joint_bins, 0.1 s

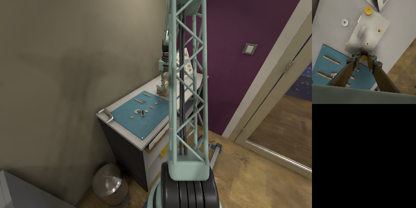R joints 53 36 98 0 46 15, 497 -629 75, 0 0 -100, -93 -37 0, 28. Torso joints 46. Head -53 39. Camera 31 141 618, 46 -62 -63, -80 -60 0

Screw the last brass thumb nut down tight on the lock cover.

129 127 129 128 128 127 39 128 128 128
